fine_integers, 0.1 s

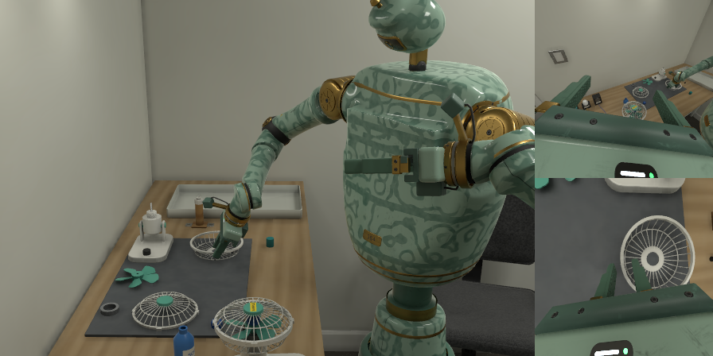R 315 -444 851, 22 -45 -87, -47 -83 31, 28. L 435 286 1307, 46 -87 -17, -88 -41 -24, 110. Camera 1042 944 1579, -51 -80 -31, -84 54 0
31460,-44366,85052,26289,-5982,4519,2824,43452,28605,130664,16271,-12814,15875,11000

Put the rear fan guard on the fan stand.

31634,-44688,83929,26304,-5981,4543,2824,43455,28625,130658,16282,-12802,15885,11000
